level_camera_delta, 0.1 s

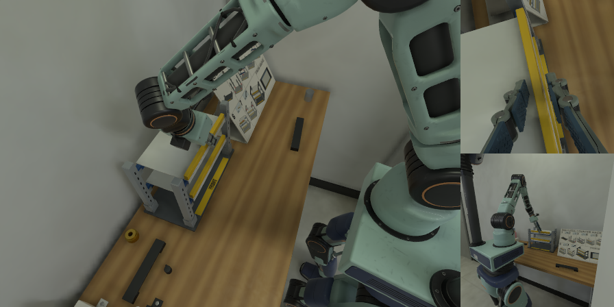R -81 522 459, 16 87 47, 93 2 -36, 28. Base. Camera 1564, -2 79 62, 100 3 0

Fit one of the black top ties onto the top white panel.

R500485500 B500500500
